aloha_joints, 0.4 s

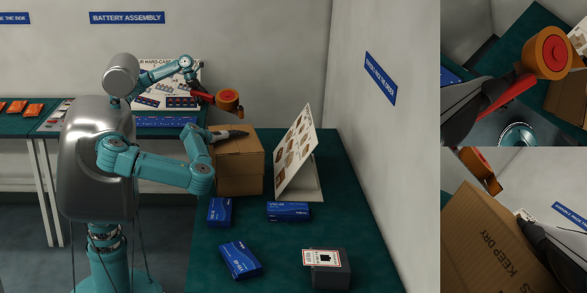R joints 83 15 -81 113 14 -82 75, 543 62 142, 41 16 -90, 85 30 44, 28, tips 51 105 74, 27 143 97, 5 153 102. L joints 64 78 -29 92 106 -97 77, 465 403 221, -13 -83 -54, -51 -41 76, 0, tips 62 -97 78, 22 -46 78, 5 -44 70. Torso joints 220. Base. Camera 221 -1725 1066, 14 88 -45, 99 -16 -1
[1.114, 1.370, -0.505, 1.598, 1.847, -1.695, 1.342, 0.00, 0.062, -0.097, 0.078, 0.022, -0.046, 0.078, 0.005, -0.044, 0.070, 1.456, 0.260, -1.416, 1.976, 0.249, -1.434, 1.306, 0.29, 0.051, 0.105, 0.074, 0.027, 0.143, 0.097, 0.005, 0.153, 0.102, 0.220, 0.000, 0.000, 0.000]

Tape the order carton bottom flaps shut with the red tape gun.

[1.332, 1.242, -0.510, 1.564, 1.653, -1.739, 0.946, 0.00, 0.064, -0.096, 0.080, 0.022, -0.045, 0.072, 0.005, -0.046, 0.064, 1.456, 0.256, -1.419, 1.960, 0.280, -1.432, 1.291, 0.14, 0.051, 0.105, 0.075, 0.027, 0.140, 0.100, 0.005, 0.146, 0.109, 0.220, 0.000, 0.000, 0.000]
